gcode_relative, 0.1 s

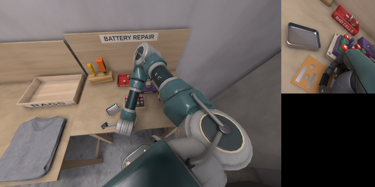R 346 -87 19, 1 -1 -100, 87 -49 2, 14, tips 15 27 125, 15 70 125, 6 44 74, -10 41 66, -21 39 59. Base. Head -35 56. Camera 112 -43 651, 46 -32 -83, -57 -82 0

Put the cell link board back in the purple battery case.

G91 G1 X0.1 Y-0.2 Z0.3 A0.0 B0.0 C0.0 S0.0
M100 (thumb) 0.5 4.1 -1.3
M100 (index) 0.5 -4.1 -0.9
M100 (middle) 0.0 0.0 -1.0
M100 (ring) 0.0 0.0 -1.0
M100 (little) 0.5 0.0 -1.1
